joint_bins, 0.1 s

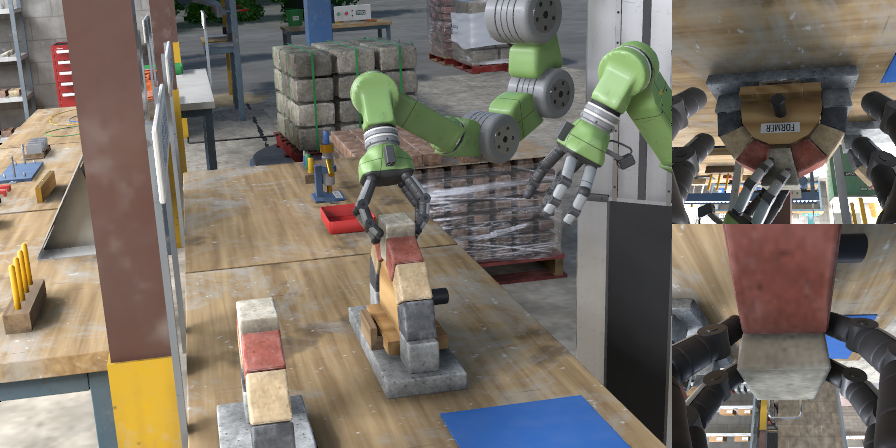R joints 18 -18 73 65 164 126 -5, 552 -228 217, 40 36 -84, -68 73 -1, 48, tips 18 -32 146, 18 32 147, -18 32 147, -18 -32 147. L joints -25 -26 56 109 70 -142 -55, 405 -20 245, 31 -41 -86, 81 59 1, 105, tips 19 60 147, 18 -61 147, -18 -61 147, -18 61 147. Torso joints 809. Base. Camera 1828 535 652, -79 -55 -27, -55 83 -6

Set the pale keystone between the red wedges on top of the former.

128 128 128 128 128 128 128 109 128 126 128 128 130 128 128 130 128 128 126 128 126 130 126 128 125 130 127 184 128 126 128 128 131 128 128 131 128 128 125 128 128 128 128 128
